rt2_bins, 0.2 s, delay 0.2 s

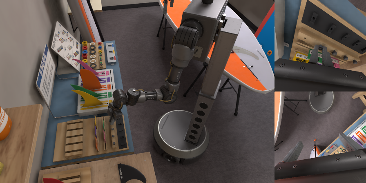R 302 -96 507, 0 0 -100, 0 100 0, 110. L 370 595 43, 20 29 -93, -81 59 0, 12. Base. Camera -126 1166 1105, 32 -60 -73, -89 -46 -1

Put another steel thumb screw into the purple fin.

0 128 128 128 128 128 128 0 142 112 139 128 128 128 255 128 128 128
